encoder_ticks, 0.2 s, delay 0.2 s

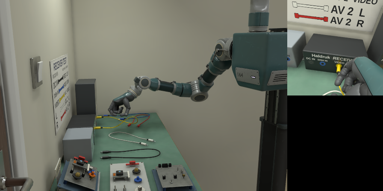R joints -4 45 15 101 55 -56 31, 526 -389 97, 25 45 -86, 90 -43 4, 6, tips 17 32 106, 18 63 108, 6 43 74, -10 40 66, -21 39 59. Torso joints 727. Base. Camera 874 922 495, -34 -92 -21, -94 35 -1
2004,2563,2215,3192,2679,1410,2400,6,17,32,106,18,63,108,6,43,74,-10,40,66,-21,39,59,727,0,0,2048

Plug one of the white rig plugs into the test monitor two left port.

2041,2589,2143,3148,2946,1356,2107,7,17,32,106,18,62,107,6,43,74,-10,40,66,-22,39,59,727,0,0,2048
